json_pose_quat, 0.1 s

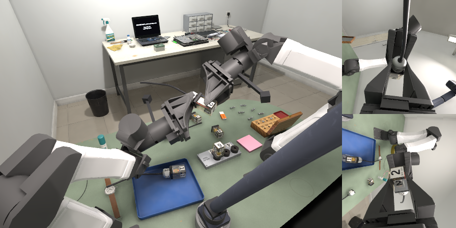R 160 -61 316, -6 91 -41, -34 36 87, 34. L 207 -31 321, -9 -93 35, -31 36 88, 31. Camera -203 212 611, 74 -33 -59, -42 -91 -2
{"right": {"position": [0.160, -0.061, 0.316], "rotation": [0.067, -0.161, 0.823, 0.541], "gripper": 0.034}, "left": {"position": [0.207, -0.031, 0.321], "rotation": [0.816, 0.555, -0.127, 0.102], "gripper": 0.031}}

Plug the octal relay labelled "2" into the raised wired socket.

{"right": {"position": [0.160, -0.059, 0.318], "rotation": [0.068, -0.156, 0.822, 0.544], "gripper": 0.024}, "left": {"position": [0.206, -0.031, 0.321], "rotation": [0.815, 0.555, -0.129, 0.100], "gripper": 0.052}}
